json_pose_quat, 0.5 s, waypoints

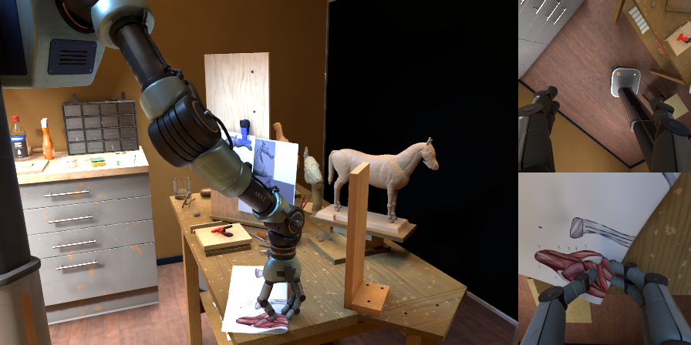R 204 -532 797, -3 2 -100, 73 -68 -3, 17, tips 0 -18 146, 12 15 146, -12 16 146. L 313 328 1377, 0 0 -100, 0 -100 0, 126, tips 0 75 145, 12 -74 147, -12 -74 147. Camera -561 -846 1353, 87 42 -25, 43 -90 -1
{"right": {"position": [0.204, -0.532, 0.797], "rotation": [0.015, -0.917, -0.398, 0.009], "gripper": 0.017, "thumb": [0.000, -0.018, 0.146], "index": [0.012, 0.015, 0.146], "middle": [-0.012, 0.016, 0.146]}, "left": {"position": [0.313, 0.328, 1.377], "rotation": [0.000, 1.000, 0.000, -0.001], "gripper": 0.126, "thumb": [0.000, 0.075, 0.145], "index": [0.012, -0.074, 0.147], "middle": [-0.012, -0.074, 0.147]}}

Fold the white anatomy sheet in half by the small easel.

{"right": {"position": [0.222, -0.532, 0.791], "rotation": [0.019, -0.861, -0.508, 0.013], "gripper": 0.023, "thumb": [0.000, -0.020, 0.147], "index": [0.012, 0.021, 0.148], "middle": [-0.012, 0.015, 0.146]}, "left": {"position": [0.313, 0.326, 1.377]}}
